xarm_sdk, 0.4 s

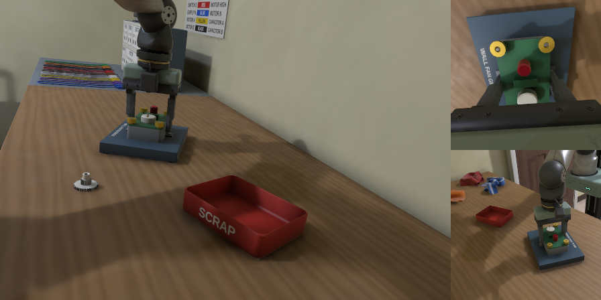R 618 338 47, 2 1 -100, 91 -40 1, 70. Camera 449 -384 256, 42 85 -32, 91 -40 14
arm.set_servo_cartesian([618.0, 338.5, 46.6, 179.4, -0.9, 66.2])
arm.set_gripper_position(542)

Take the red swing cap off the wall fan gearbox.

arm.set_servo_cartesian([601.0, 344.1, 47.6, 179.7, -0.2, 67.0])
arm.set_gripper_position(462)
